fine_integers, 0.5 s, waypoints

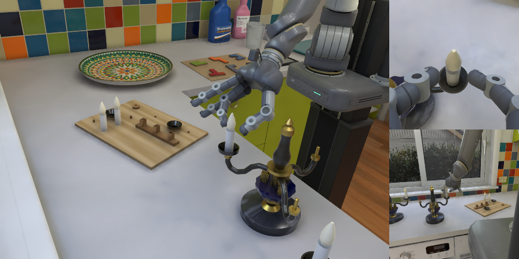R 590 243 216, 68 33 -65, 40 -91 -5, 34, tips 0 -30 176, 30 114 166, 0 27 178, -30 114 166. Camera 1015 836 609, -40 -76 -50, -90 44 5
59020,24337,21650,-26258,-5260,-11836,3407,0,-2996,17572,3034,11357,16604,0,2741,17789,-3034,11409,16579

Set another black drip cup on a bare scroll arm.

57596,23696,22850,-26341,-5325,-11783,3532,0,-2992,17561,3034,12357,15704,0,2865,17820,-3034,12455,15705
